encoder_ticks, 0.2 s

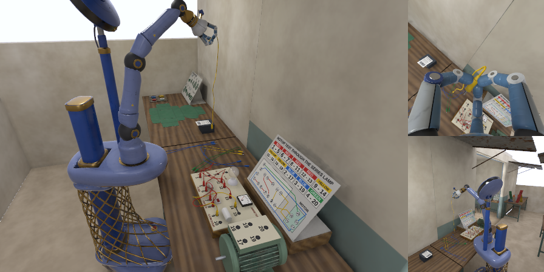R joints -48 7 -15 47 4 73 89, 475 307 765, 64 48 -60, 59 -81 -1, 7, tips 0 -14 130, 8 7 129, -7 8 129. Torso joints 584. Base. Camera 472 -1036 909, -3 88 -48, 100 3 1
1503,2128,1880,2580,2094,2880,3058,7,0,-14,130,8,7,129,-7,8,129,584,0,0,2048

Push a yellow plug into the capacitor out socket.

1504,2128,1880,2580,2094,2880,3058,0,0,-5,125,-1,-1,121,0,-1,121,584,0,0,2048
